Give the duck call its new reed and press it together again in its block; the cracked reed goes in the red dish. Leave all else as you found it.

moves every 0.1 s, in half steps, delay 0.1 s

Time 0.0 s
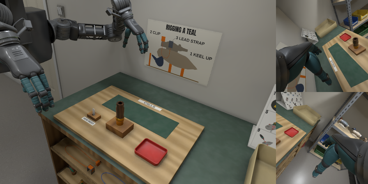C531 R436572359501600500581499441096t515488623i521606624m504606625r487607622e339569356 L498573481501600499419501559096t515512623i521394624m504394625r487393622e463578569

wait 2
Li501500500r500511501
Li502500500m501500500r500542494
Li502500500m502500500r502563467
Lr503551448
Lr503524456
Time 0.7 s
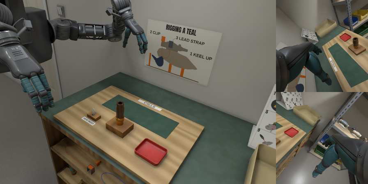C531 R436572359501600500581499441096t515488623i521606624m504606625r487607622e339569356 L498573481501600499419501559096t515512623i523395624m505394625r488437614e463578569

Lr501504478
Lr500501493
Lr500499495
Rm500498500 Lr500499497
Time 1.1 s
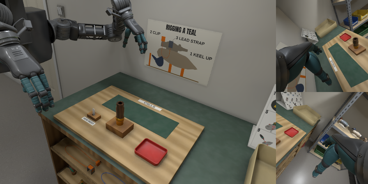C531 R436572359501600500581499441096t515488623i521606624m504606625r487607622e339569356 L498573481501600499419501559096t515512623i523394624m506394625r490461569e463578569

Ri498500500m500481499r500489501
Ri496500500m500456485r500458494
Ri495500500m502445462r502437467
Rm502459456r503449447
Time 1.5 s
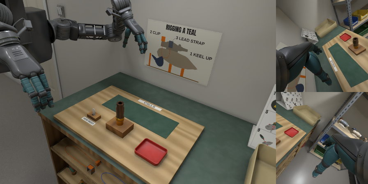C531 R436572359501600500581499441092t515488623i519606624m504584623r487590622e339569356 L498573481501600499419501559096t515512623i523394624m506394625r490460566e463578569

Ri498500500m502482469r502477457
Rr501496479
Rm500499493r500499493
Rt500501500i500499500r500500495 Lt500499500i501501500m500501500
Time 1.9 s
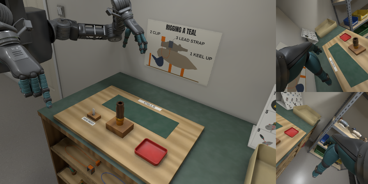C531 R436572359501600500581499441072t515488623i516605624m506544579r490540571e339569356 L498573481501600499419501559096t515512623i523394624m506394625r490460566e463578569

R506510507503500497500t500512501i500489501 L497502490t500488501i501515501m500512500
R517524518511500494500t500514501i500488501r500501498 L495508474i500515501
R528538527518500488500t500515501i500485501 L494512456t500486501i500513500m500512500
R538550535522500483500t500513500i500486500 L492516445t500489500i500512500m500512500
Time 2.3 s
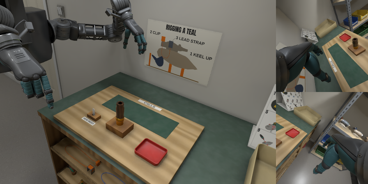C531 R437574361503600503581500441057t515498624i516595625m506543575r490540566e339571356 L497574479501600499419501559083t515503624i524407626m506403625r490460566e464578567

R542558541527500481500t500513500i500487500 L490518435t500488500i500505500m500512500
R543562543528500479500t500503500i500499500 L488522428t500494500i500505500m500505500
R545564544528500479500t500516499i500487499m500500498r500500499 L489522422t500495500i500503500m500505500
R545566544528500479500t500503500i500496500m500500499r501500500 L489524422t500496500m500502500r500500499
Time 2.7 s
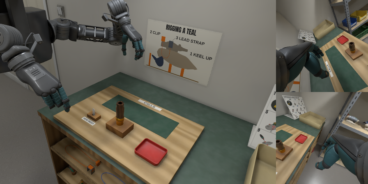C531 R447586370516596521581499441036t515512624i516582625m506543575r490540566e339580357 L495577465501600499419501559059t515490624i524416625m506416625r490460566e468581555

R545564544530500480500t500503500r500500501 L489522422500500500500t501485499i499508500m500508499r500500497
R544564546530500480500m500500501r500500501 L488524424t500495500i500503500m500503500r500500499
R546564545528500479500 L488522424t500503500i500499500m501500500r500500501
R545566544528500479500 L489522422
